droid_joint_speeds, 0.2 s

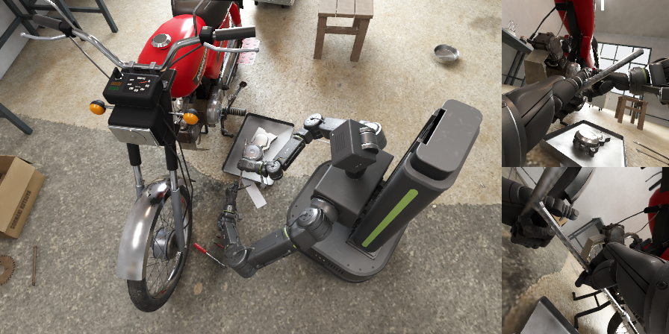R joints 56 14 -90 102 -18 -74 72, 534 83 218, 63 0 -78, 72 38 58, 0, tips 11 45 97, 18 21 93, 5 38 48, -9 36 47, -19 35 43. L joints 46 53 -88 79 29 57 83, 474 140 196, -9 -98 -19, -79 19 -59, 0, tips 53 -81 66, 19 -40 56, 4 -40 52, -10 -38 48, -24 -38 44. Torso joints 36. Base. Camera -19 565 1551, 33 -34 -88, -80 -59 -7

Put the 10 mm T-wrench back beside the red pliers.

[0.00, 0.00, 0.00, 0.00, 0.00, 0.00, 0.00, 1.00, 0.000, 0.000, 0.000, 0.000, 0.000, 0.000, 0.000, 0.000, 0.000, 0.000, 0.000, 0.000, 0.000, 0.000, 0.000, 0.00, 0.00, 0.00, 0.00, 0.00, 0.00, 0.00, 1.00, 0.000, 0.000, 0.000, 0.000, 0.000, 0.000, 0.000, 0.000, 0.000, 0.000, 0.000, 0.000, 0.000, 0.000, 0.000, 0.000, -0.010, -0.025, 0.27]
